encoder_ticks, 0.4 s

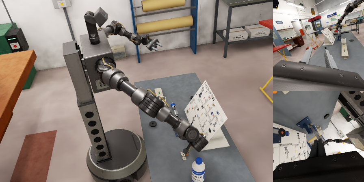R joints 90 68 -146 56 -10 93 -126, 410 -556 884, -4 90 -43, -92 14 38, 2. L joints 69 61 -108 81 32 54 -125, 571 308 968, 27 -96 1, -85 -24 -47, 41. Torso joints 716. Base. Camera 15 -1487 1967, 13 78 -61, 96 -26 -12
3076,2820,388,2680,1932,3105,609,2,2831,2745,823,2968,2410,2665,621,41,716,0,0,2048

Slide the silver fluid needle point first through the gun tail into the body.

3100,2829,380,2721,1926,3072,616,0,2831,2745,823,2967,2410,2665,621,41,716,0,0,2048
